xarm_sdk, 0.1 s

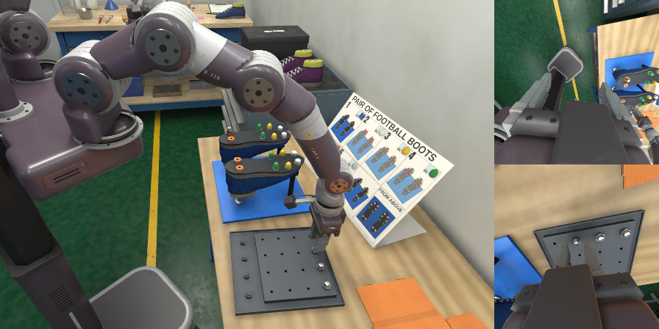R 378 -532 66, 0 1 -100, -65 -76 0, 29. L 370 137 391, 0 0 -100, 57 -82 0, 94. Base. Camera -140 -749 724, 58 53 -62, 69 -72 3
right.set_servo_cartesian([378.3, -532.0, 65.5, -179.8, 0.3, -40.4])
right.set_gripper_position(260)
left.set_servo_cartesian([370.4, 136.7, 390.8, 180.0, 0.0, 34.9])
left.set_gripper_position(850)
base.move(0.0, 0.0, 0.0)

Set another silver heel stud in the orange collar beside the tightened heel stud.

right.set_servo_cartesian([378.5, -532.1, 56.1, -180.1, -0.1, -40.1])
left.set_servo_cartesian([370.5, 137.1, 390.7, 179.9, 0.0, 34.9])
base.move(0.1, 0.0, 0.0)
